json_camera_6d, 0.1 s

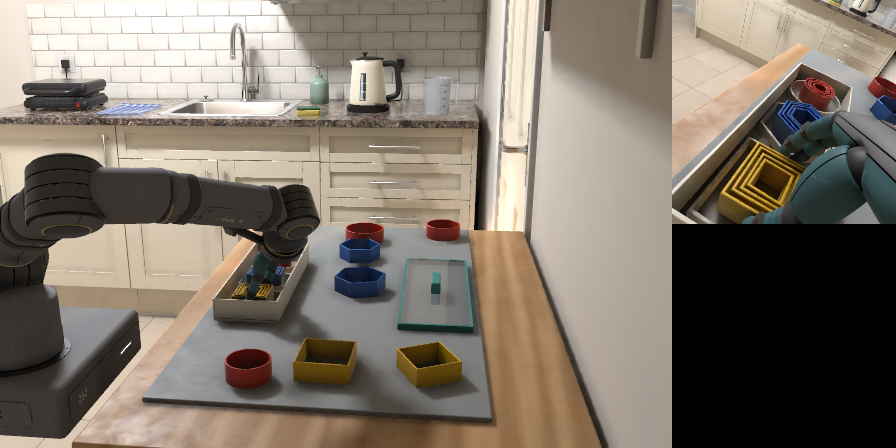R -132 109 1211, -40 86 32, 13 -29 95, 55, tips 13 5 105, 18 72 105, 3 73 105. Base. Camera 487, -1 -96 -28
{"arm": {"position": [-0.132, 0.109, 1.211], "rotation": [-0.907, -0.420, -0.001, 0.131, -0.287, 0.949], "gripper": 0.055, "thumb": [0.013, 0.005, 0.105], "index": [0.018, 0.072, 0.105], "middle": [0.003, 0.073, 0.105]}, "base": [0.000, 0.000, 0.000]}

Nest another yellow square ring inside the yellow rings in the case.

{"arm": {"position": [-0.132, 0.105, 1.209], "rotation": [-0.907, -0.420, -0.001, 0.132, -0.287, 0.949], "gripper": 0.059, "thumb": [0.013, 0.004, 0.105], "index": [0.018, 0.075, 0.105], "middle": [0.003, 0.076, 0.105]}, "base": [0.000, 0.000, 0.000]}
